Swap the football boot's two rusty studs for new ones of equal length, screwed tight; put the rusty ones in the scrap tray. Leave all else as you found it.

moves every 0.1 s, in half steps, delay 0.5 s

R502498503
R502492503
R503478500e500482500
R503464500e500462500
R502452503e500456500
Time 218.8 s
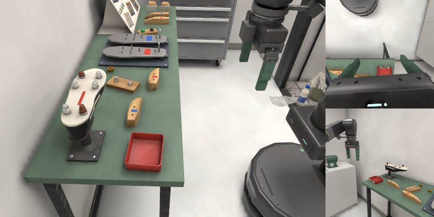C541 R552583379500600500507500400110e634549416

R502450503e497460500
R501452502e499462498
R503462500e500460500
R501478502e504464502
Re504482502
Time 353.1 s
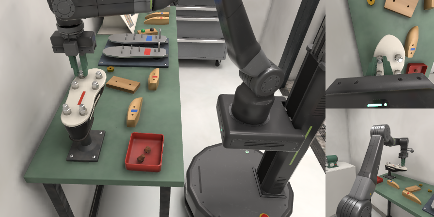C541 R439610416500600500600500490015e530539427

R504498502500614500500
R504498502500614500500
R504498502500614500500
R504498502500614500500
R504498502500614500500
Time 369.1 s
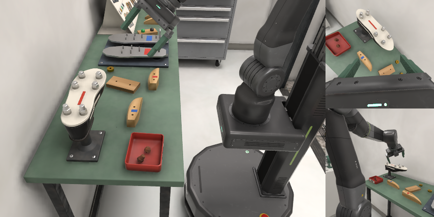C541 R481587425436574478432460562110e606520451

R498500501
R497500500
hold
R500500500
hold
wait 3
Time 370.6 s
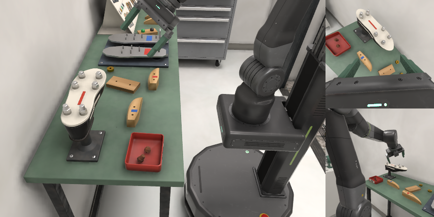C541 R480587424436574478432461562110e606520451

done
